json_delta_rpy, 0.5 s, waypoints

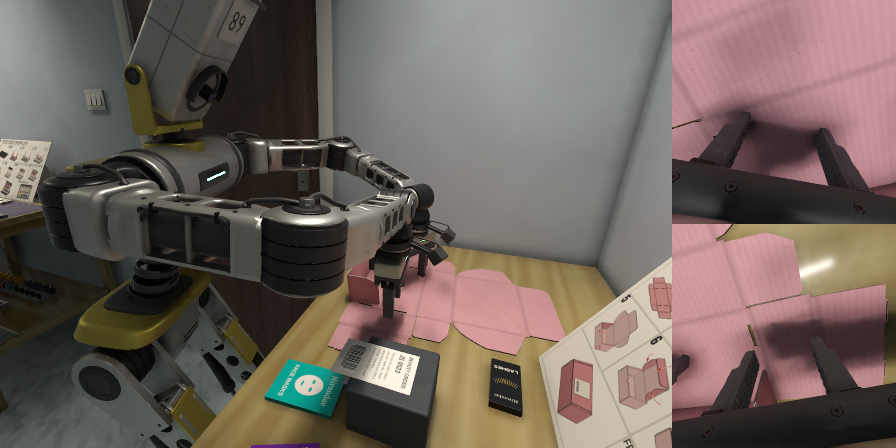R 452 4 54, 3 10 -99, -24 -97 -10, 56. L 510 186 15, 1 -1 -100, -71 -70 0, 70. Base. Camera 411 -592 436, -12 93 -34, 99 12 -1

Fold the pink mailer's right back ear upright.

{"right": {"position": {"x": 67.1, "y": -17.3, "z": -32.7}, "rotation": {"roll": -2.1, "pitch": 0.9, "yaw": 0.0}, "grip": 0.64}, "left": {"position": {"x": -2.3, "y": 1.6, "z": -12.9}, "rotation": {"roll": 0.5, "pitch": 0.3, "yaw": 0.0}, "grip": 0.64}, "base": {"forward": -0.3, "left": 0.0, "turn_left": 0.0}}
